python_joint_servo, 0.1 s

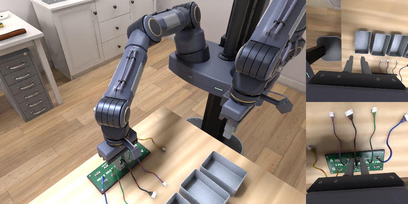R joints -10 85 17 28 -38 76 -60, 670 -31 40, 0 0 -100, 100 -9 0, 17. L joints -31 31 -36 101 -3 52 86, 460 209 178, 0 -1 -100, 100 -9 0, 23. Torso joints 538. Camera 906 283 634, -59 -46 -66, -62 78 0
right.servo_j([-0.177, 1.476, 0.297, 0.490, -0.664, 1.327, -1.047])
right.gripper.move(0.017)
left.servo_j([-0.548, 0.542, -0.628, 1.769, -0.047, 0.911, 1.497])
left.gripper.move(0.023)
torso.move(0.538)

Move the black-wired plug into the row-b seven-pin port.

right.servo_j([-0.155, 1.441, 0.294, 0.544, -0.665, 1.309, -1.047])
right.gripper.move(0.010)
